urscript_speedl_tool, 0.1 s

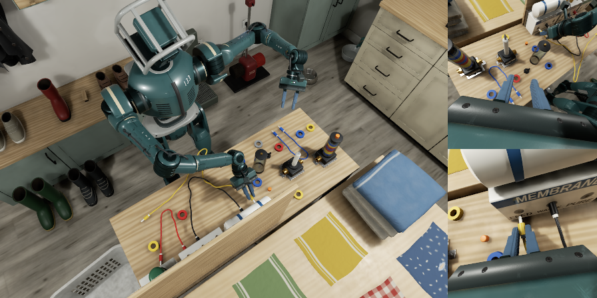R 105 1210 451, 34 78 -52, -84 0 -55, 13. L 274 999 793, -13 77 -63, -98 -1 20, 35. Base. Camera 1264, -1 87 50, 100 1 0

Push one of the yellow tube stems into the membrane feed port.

speedl(in_tool([0.031, 0.001, 0.022, 0.00, 0.00, 0.00]), a=5) # right
rq_move(255) # right
speedl(in_tool([0.000, 0.000, 0.000, 0.00, 0.00, 0.00]), a=5) # left
rq_move(174) # left
set_base([0.000, 0.000, 0.00])
